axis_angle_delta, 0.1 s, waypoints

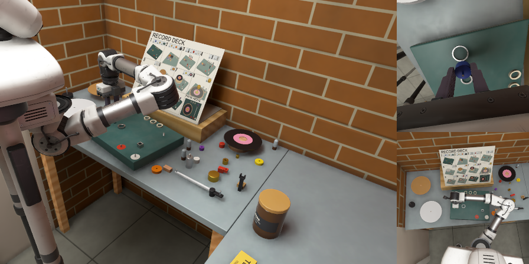R 549 219 119, 0 0 -100, 99 12 0, 29. Base. Camera 35 -829 719, 60 60 -52, 74 -67 8

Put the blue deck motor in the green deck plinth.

position: -0.6 1.2 -1.4; rotation: 0.06 -0.04 1.00 2.2; gripper: 0.0
base: 0.0 0.0 0.0
